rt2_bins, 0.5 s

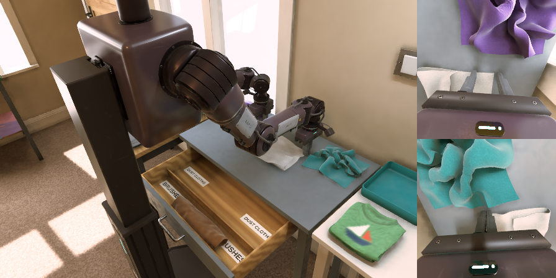R 589 -131 814, -1 0 -100, -100 0 1, 2. L 596 129 818, -3 0 -100, 100 0 -3, 45. Base. Camera -241 -682 1613, 45 67 -59, 79 -61 -10

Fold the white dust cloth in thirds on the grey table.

0 128 128 128 128 128 128 248 128 128 125 128 128 128 150 128 128 128
